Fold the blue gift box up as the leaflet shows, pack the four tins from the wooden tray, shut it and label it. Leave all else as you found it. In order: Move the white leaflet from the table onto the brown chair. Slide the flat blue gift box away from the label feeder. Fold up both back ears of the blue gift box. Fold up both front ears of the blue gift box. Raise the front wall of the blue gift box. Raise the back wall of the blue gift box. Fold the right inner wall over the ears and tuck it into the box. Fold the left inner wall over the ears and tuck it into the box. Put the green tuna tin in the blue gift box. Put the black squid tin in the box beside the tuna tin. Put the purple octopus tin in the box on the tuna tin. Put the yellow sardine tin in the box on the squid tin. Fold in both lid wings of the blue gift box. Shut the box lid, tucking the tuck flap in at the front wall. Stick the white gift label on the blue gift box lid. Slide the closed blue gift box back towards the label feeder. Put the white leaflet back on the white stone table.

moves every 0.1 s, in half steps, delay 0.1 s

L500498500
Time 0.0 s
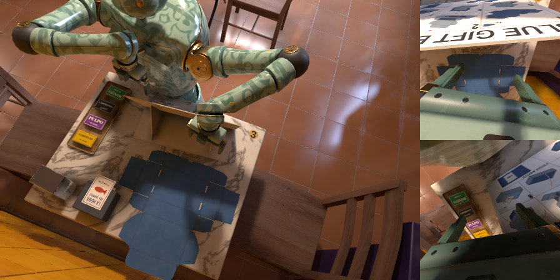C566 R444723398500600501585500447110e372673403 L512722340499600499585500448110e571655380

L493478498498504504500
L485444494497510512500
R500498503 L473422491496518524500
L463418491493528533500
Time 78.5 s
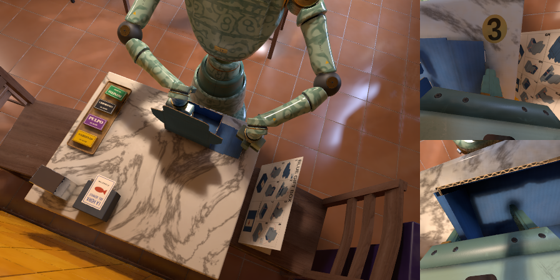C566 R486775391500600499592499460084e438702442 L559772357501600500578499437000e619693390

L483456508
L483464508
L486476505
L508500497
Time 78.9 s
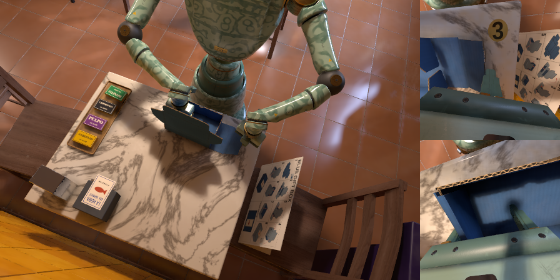C566 R486775391500600499592499460085e438702442 L556763358501600500578499437000e619689388

L527524486
L529550485
L517566492
L502552499
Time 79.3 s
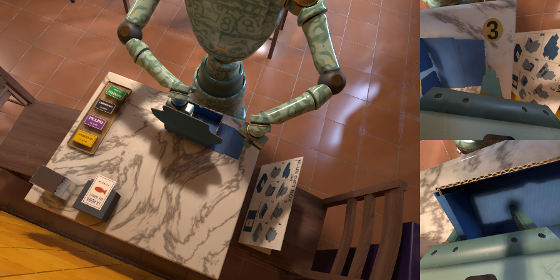C566 R486775391501600499592499460085e438702442 L560772356500600501577500437000e620693390

L494528502
L486510505
L483502508500500503500
L486496505507500515500
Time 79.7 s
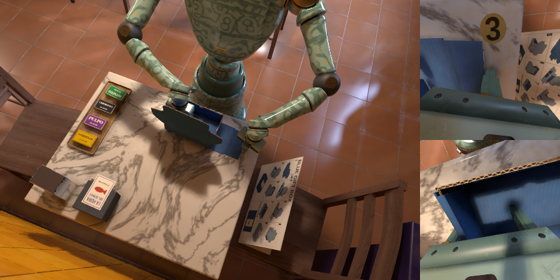C566 R486775391500600499592499460085e438702442 L559776357500600500578500437000e618695391

L488492504514500527500
L488490504515500536500
L488490504517500538500
L488488504517496538500
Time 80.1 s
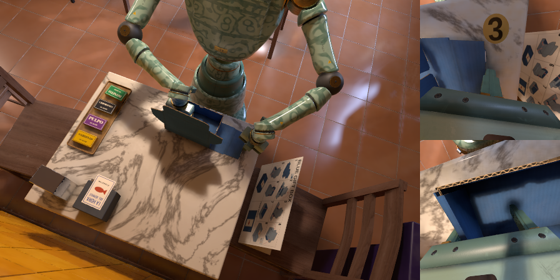C566 R486775391501600499592499460085e438702442 L559774357479597510575522438000e624696394

L487484503517494535500
L487482503516490528500
L485482504516488521500
L485484504515488516500
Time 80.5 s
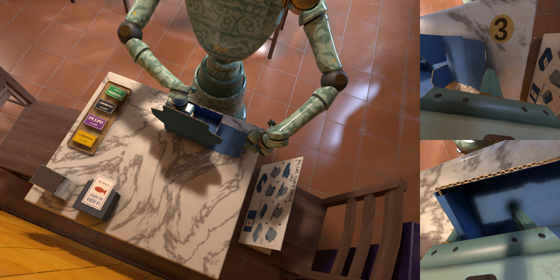C566 R486775391500600499592499460085e438702442 L558771358460590518573543447000e628697396

L485482504514488515500
L482474506515484513500
L476464508517482509516
L472462509515484509500
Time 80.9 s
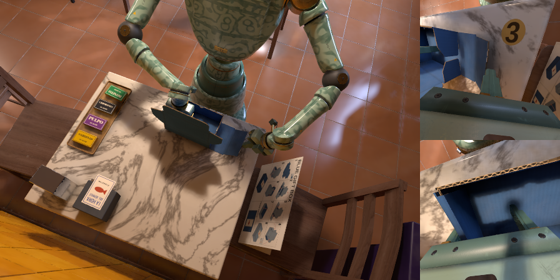C566 R486775391500600499592499460085e438702442 L555766359451584522574554460000e629696397

L472466509512490509534
L475470510509494508500
L476470511506498508500
L485482507502500506500
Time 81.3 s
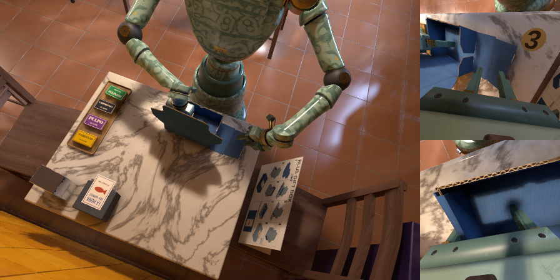C566 R486775391501600499592499460085e438702442 L550760361445580525573560468034e630695396

hold
hold
L515504493494504489490
L530508487488508479478
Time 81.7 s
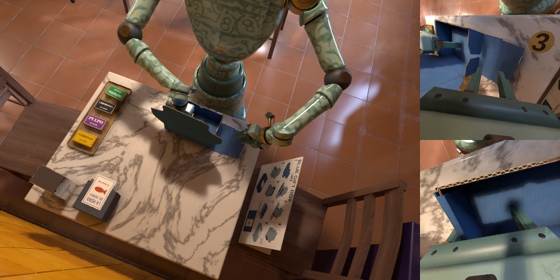C566 R486775391501600499592499460085e438702442 L549758362445579525572561467034e630694396

L535512483485512474500
L532516485484512472488e493480488
L527522489484512472500e490484487
L524526489484512472500
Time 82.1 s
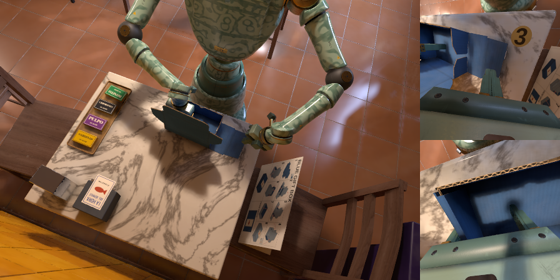C566 R486775391501600499592499460085e438702442 L556761359463591519579542455000e629691394

L520530490484512472500
L515530491482512473500
L512530493482512473500
L512532493485512474500
